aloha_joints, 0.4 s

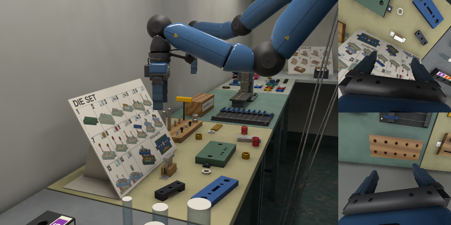R joints 45 50 45 0 -95 -45, 522 -656 226, -1 0 -100, 0 100 0, 94. L joints -5 27 86 0 -113 5, 587 164 229, 0 0 -100, 0 100 0, 94. Torso joints 807. Base. Camera 441 1159 450, 12 -96 -25, -99 -12 0
[-0.096, 0.475, 1.493, 0.000, -1.968, 0.096, 1.00, 0.783, 0.870, 0.781, -0.002, -1.652, -0.784, 1.00, 0.807, 0.000, 0.000, 0.000]

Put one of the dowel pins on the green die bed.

[-0.100, 0.481, 1.480, -0.002, -1.964, 0.099, 1.00, 0.785, 0.886, 0.742, 0.000, -1.630, -0.784, 1.00, 0.807, -0.001, 0.002, -0.002]
